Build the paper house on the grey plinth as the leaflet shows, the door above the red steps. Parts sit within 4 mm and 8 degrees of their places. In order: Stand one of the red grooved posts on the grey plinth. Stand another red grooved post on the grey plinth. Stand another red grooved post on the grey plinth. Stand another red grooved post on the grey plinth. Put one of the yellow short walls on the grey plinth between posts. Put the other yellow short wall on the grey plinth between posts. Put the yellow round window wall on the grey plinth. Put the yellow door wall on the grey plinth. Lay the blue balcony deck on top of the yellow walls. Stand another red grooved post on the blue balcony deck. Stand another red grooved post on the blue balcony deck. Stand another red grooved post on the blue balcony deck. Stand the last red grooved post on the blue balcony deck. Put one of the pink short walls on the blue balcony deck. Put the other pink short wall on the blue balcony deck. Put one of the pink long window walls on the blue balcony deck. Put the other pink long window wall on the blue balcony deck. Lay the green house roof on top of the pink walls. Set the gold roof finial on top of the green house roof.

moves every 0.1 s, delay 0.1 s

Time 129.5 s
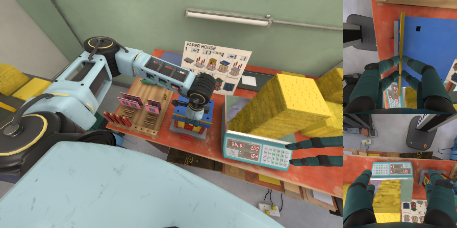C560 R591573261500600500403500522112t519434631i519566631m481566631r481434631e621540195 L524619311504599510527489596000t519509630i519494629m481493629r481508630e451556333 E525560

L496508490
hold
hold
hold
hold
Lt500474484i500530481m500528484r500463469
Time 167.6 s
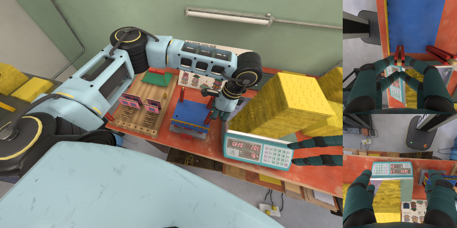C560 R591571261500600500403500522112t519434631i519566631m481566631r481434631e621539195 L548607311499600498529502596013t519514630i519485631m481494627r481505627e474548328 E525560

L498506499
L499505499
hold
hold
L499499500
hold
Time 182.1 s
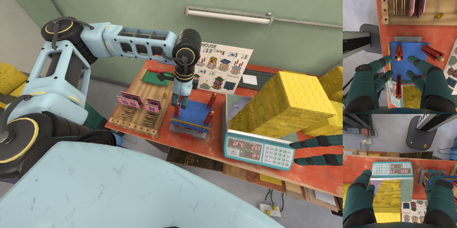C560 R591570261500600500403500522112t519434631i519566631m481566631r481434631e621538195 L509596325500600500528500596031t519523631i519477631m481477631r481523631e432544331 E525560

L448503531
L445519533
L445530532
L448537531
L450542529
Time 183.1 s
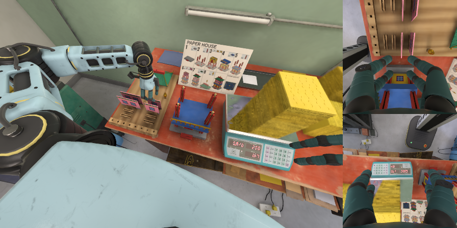C560 R591570261500600500403500522112t519434631i519566631m481566631r481434631e621538195 L473621347500600499528501596031t519523631i519477631m481477631r481523631e405553316 E525560

L489541505
L494533502
L497526500
L498517500
L499510499
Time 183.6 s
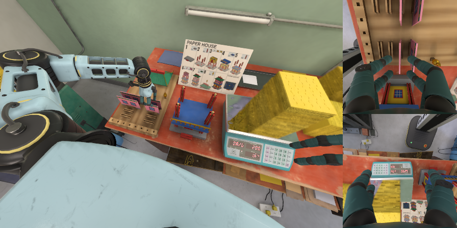C560 R591570261500600500403500522112t519434631i519566631m481566631r481434631e621538195 L470634349500600500528500596031t519523631i519477631m481477631r481523631e405555317 E525560

hold
hold
hold
hold
L499504499t500495500i500505500m500505500r500495500
L499509499
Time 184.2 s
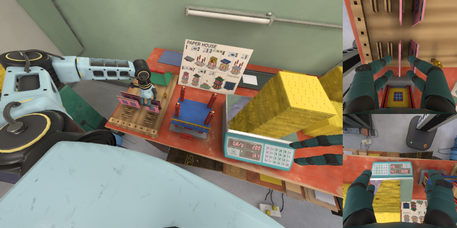C560 R591570261500600500403500522112t519434631i519566631m481566631r481434631e621538195 L470636349500600500528500596029t519522631i519477631m481478631r481522631e405556317 E525560

L499512499500501500500t500495500i500505500
L500512499t500495500i500505500m500505500r500495500
L500510500t500495500i500505500m500504500r500495500
L500509500t500495500i500505500m500504500
L499507499t500495500i500505500m500505500r500495500
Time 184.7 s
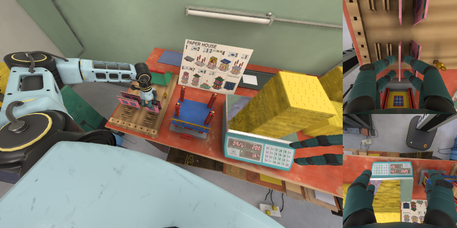C560 R591570261500600500403500522112t519434631i519566631m481566631r481434631e621538195 L470640349500600500529500596013t519514631i519485631m481485631r481515631e407557317 E525560

L499505499t500495500i500505500r500495500
Lt500495500i500505500m500504500r500495500
Lt500495500i500505500m500505500r500495500
L500500499t500495500i500505500r500495500
L500500499t500499500i500501500m500505500r500495500
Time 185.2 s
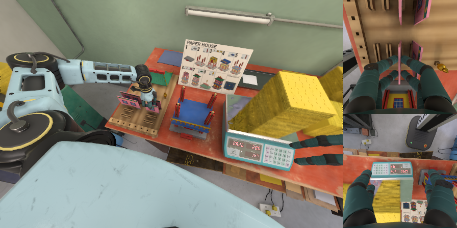C560 R591570261500600500403500522112t519434631i519566631m481566631r481434631e621538195 L470642349500600500529500596001t519508632i519490632m481491631r481509631e407558318 E525560

Lt500498499i500503499m500502499r500499499
Lt500491495i500514493m500513494r500488494
Lt500483490i500525485m500523486r500477486
L500498499t500479488i500531480m500530481r500471481
L500491499m500529481
L499482499
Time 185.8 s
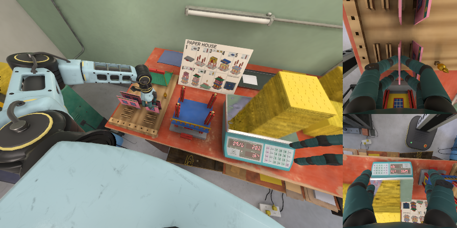C560 R591570261500600500403500522112t519434631i519566631m481566631r481434631e621538195 L470641349500600500529500596000t519506630i519492631m481493630r481506630e407557317 E525560

L499469499t500481489
L499458499
L500446499
L500437499
L500430499
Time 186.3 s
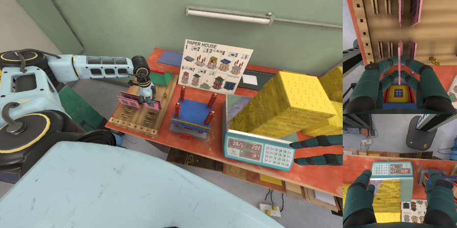C560 R591570261500600500403500522112t519434631i519566631m481566631r481434631e621538195 L470629349500600500529500596000t519506630i519492631m481493630r481506630e404554316 E525560

L501427498
L506427497e503482502
L513429495499501500500e510480508
L520436493499506500500
L525445491499512501500
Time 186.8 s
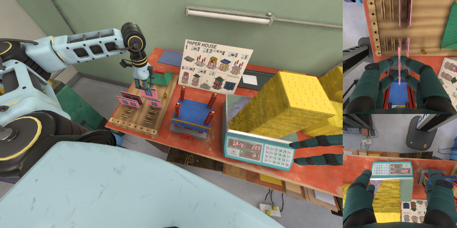C560 R591570262500600500403500522112t519434631i519566631m481566631r481434631e621538195 L473599348501600501530499596000t519506630i519492631m481493630r481506630e404547316 E525560

L529455489499519501500
L532463488500523501500
L535469487500525501500
L537474487500525501500
L538477486499526500500
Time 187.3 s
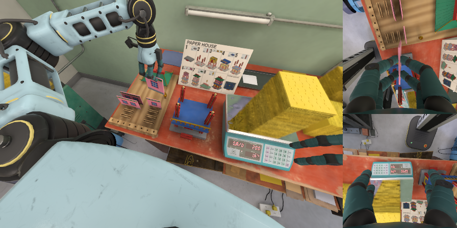C560 R591570261500600500403500522112t519434631i519566631m481566631r481434631e621538195 L485582344499600500554500584000t519506630i519492631m481493630r481506630e415541323 E525560

L539480486499526500500
L540482486500526500500
L541484486500526500500
L541485485500526500500
L542486485500526500500
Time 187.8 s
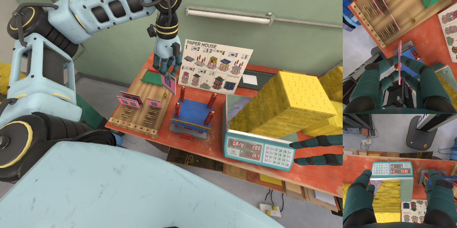C560 R591570261500600500403500522112t519434631i519566631m481566631r481434631e621538195 L501575339498600500580502560000t519506630i519492631m481493630r481506630e430537329 E525560

L542487485500526500500
L542489485500526500500
L542490485500526500500e542487502
L542492485500525500500e541481498
L542493485500525500500e542483496
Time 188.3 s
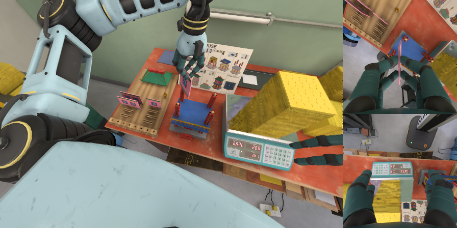C560 R591570261500600500403500522112t519434631i519566631m481566631r481434631e621538195 L518570334497600500596503528000t519506630i519492631m481493630r481506630e447532331 E525560

L543494485500526500500e543487494
L543495485500526500500
L543496485500526500500
L542498485500526500500
L540501485500525500500
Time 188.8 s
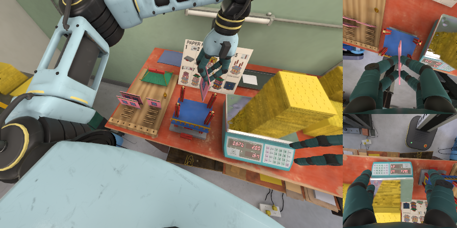C560 R591570261500600500403500522112t519434631i519566631m481566631r481434631e621538195 L535568328496600501600504493000t519506630i519492631m481493630r481506630e464529328 E525560

L533509488500519499500
L524517491501513499500
L514520495
L506519497
L501513499
